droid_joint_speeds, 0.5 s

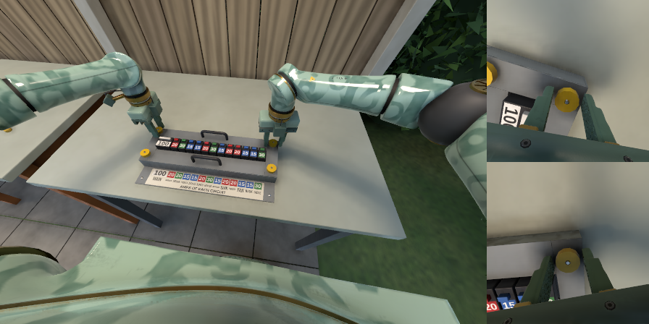R joints 95 12 -102 79 -118 93 30, 518 -34 61, 1 0 -100, 14 -99 0, 39. L joints 90 58 -93 85 116 -97 -27, 517 386 61, -1 1 -100, 99 11 -1, 38. Torso joints 327. Base. Head 9 56. Camera 140 11 490, 55 9 -83, 15 -99 0

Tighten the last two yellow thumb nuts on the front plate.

[0.13, -0.03, -0.19, 0.01, 0.23, -0.18, -2.02, 0.65, 0.18, -0.01, -0.27, 0.00, 0.06, 0.13, 2.04, 0.65, -0.001, 0.000, 0.000, 0.000, 0.00, 0.00]
